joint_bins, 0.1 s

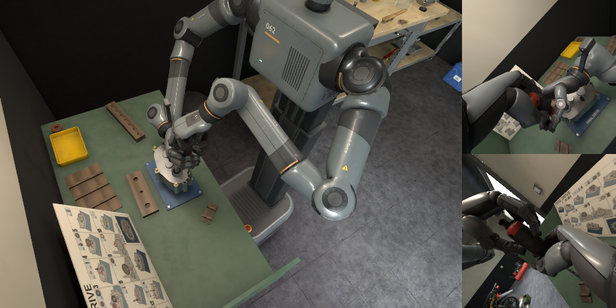R joints 17 49 -58 94 -14 43 140, 419 -6 1089, -49 87 1, 87 49 -1, 4, tips 17 37 123, 24 57 125, 6 57 125, -14 57 121. L joints 47 41 -66 134 26 -88 68, 434 -32 1139, 0 1 -100, -92 40 0, 26, tips 17 -26 123, 25 -69 125, 6 -68 124, -13 -40 60. Torso joints 843. Base. Camera 698 392 1807, -42 -39 -82, -77 62 10

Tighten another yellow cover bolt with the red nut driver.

128 128 128 128 128 128 128 9 128 128 128 128 128 128 128 128 128 128 128 128 134 139 131 126 157 155 85 28 128 128 128 127 128 128 128 128 128 128 127 127 128 128 128 128
